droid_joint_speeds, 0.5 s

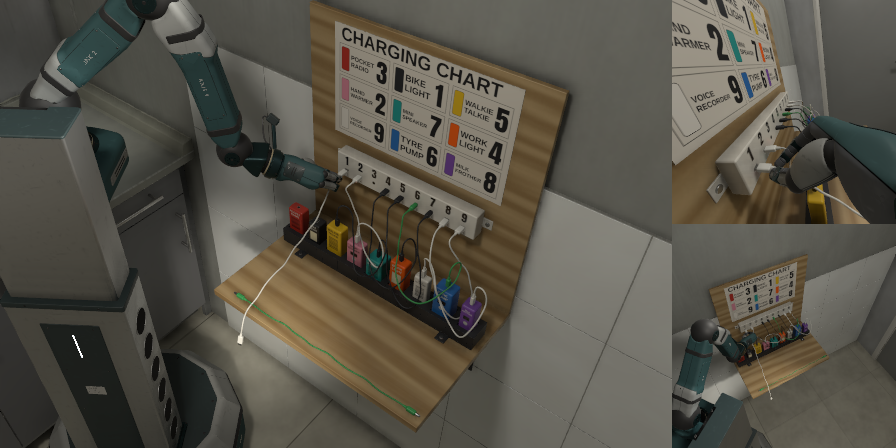R joints 88 40 128 -52 65, 118 -566 1063, 57 -59 -58, -70 -71 4, 0, tips 16 38 124, 17 53 124, 6 44 73. Torso joints 784. Base. Camera -1053 -638 1989, 74 4 -67, 6 -100 0

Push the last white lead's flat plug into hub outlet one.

[-0.01, 0.01, -0.02, 0.01, 0.00, 1.00, 0.001, 0.007, -0.003, 0.001, -0.008, -0.002, 0.000, 0.000, -0.008, 0.000, 0.000, 0.000, -0.002]
